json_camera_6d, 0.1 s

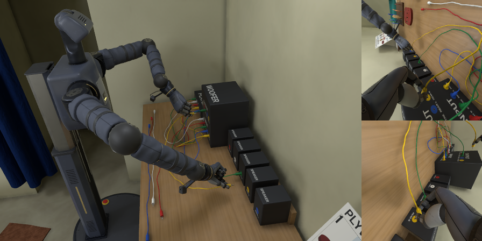R 186 267 1115, 77 58 27, -6 -35 93, 1, tips 15 35 125, 16 58 126, 7 45 64, -10 42 57, -22 41 52. L 47 -38 1382, 73 42 54, -15 -68 72, 1, tips 14 -36 124, 16 -58 125, 7 -45 63, -10 -43 56, -22 -42 51. Base. Camera 915, -7 -85 -53
{"right": {"position": [0.186, 0.267, 1.115], "rotation": [-0.635, 0.735, 0.237, -0.058, -0.351, 0.935], "gripper": 0.001, "thumb": [0.015, 0.035, 0.125], "index": [0.016, 0.058, 0.126], "middle": [0.007, 0.045, 0.064], "ring": [-0.010, 0.042, 0.057], "little": [-0.022, 0.041, 0.052]}, "left": {"position": [0.047, -0.038, 1.382], "rotation": [-0.664, 0.609, 0.435, -0.145, -0.675, 0.723], "gripper": 0.001, "thumb": [0.014, -0.036, 0.124], "index": [0.016, -0.058, 0.125], "middle": [0.007, -0.045, 0.063], "ring": [-0.010, -0.043, 0.056], "little": [-0.022, -0.042, 0.051]}, "base": [0.000, 0.000, 0.000]}

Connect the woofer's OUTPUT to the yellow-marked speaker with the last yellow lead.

{"right": {"position": [0.192, 0.267, 1.115], "rotation": [-0.639, 0.738, 0.215, -0.084, -0.344, 0.935], "gripper": 0.000, "thumb": [0.015, 0.043, 0.122], "index": [0.017, 0.050, 0.123], "middle": [0.007, 0.045, 0.065], "ring": [-0.010, 0.042, 0.058], "little": [-0.022, 0.041, 0.052]}, "left": {"position": [0.053, -0.037, 1.380], "rotation": [-0.665, 0.601, 0.444, -0.123, -0.674, 0.728], "gripper": 0.000, "thumb": [0.016, -0.047, 0.120], "index": [0.018, -0.047, 0.121], "middle": [0.007, -0.045, 0.063], "ring": [-0.010, -0.043, 0.056], "little": [-0.022, -0.042, 0.050]}, "base": [0.000, 0.000, 0.000]}
